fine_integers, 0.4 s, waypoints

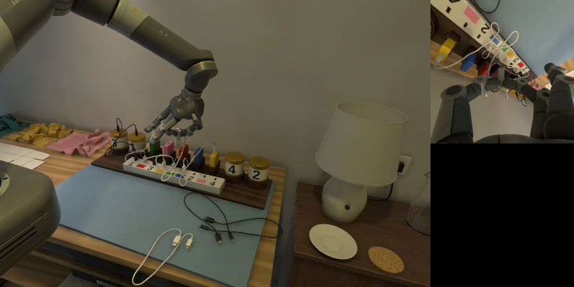R 695 -3 224, 13 37 -92, -71 68 17, 5, tips 0 -17 159, 30 94 176, 0 11 161, -30 101 174. Base. Camera -74 -423 627, 84 30 -45, 36 -93 4
69502,-314,22379,-10772,26275,4316,513,0,-1704,15873,3034,9440,17634,0,1139,16061,-3034,10145,17428,0,0,0

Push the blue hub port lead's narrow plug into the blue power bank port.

75003,-235,22358,-16781,22746,3300,0,0,-707,15268,3034,9449,17626,0,-359,15164,-3034,10741,16996,14,0,-4
